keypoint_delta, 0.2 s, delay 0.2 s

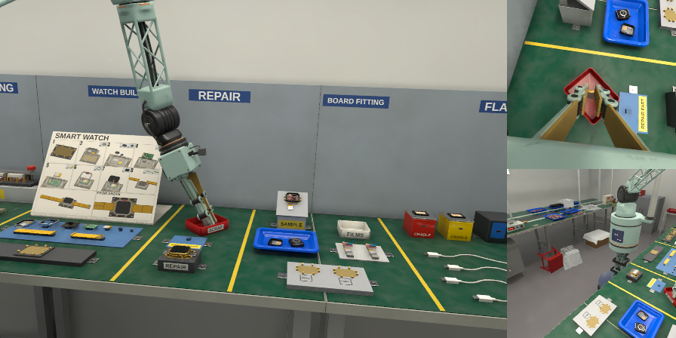R -128 399 1056, 44 90 -4, -10 0 -99, 16. Base. Camera 432, 1 22 98, 100 -4 0

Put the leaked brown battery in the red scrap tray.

R500500500502499515499499485 B500500500
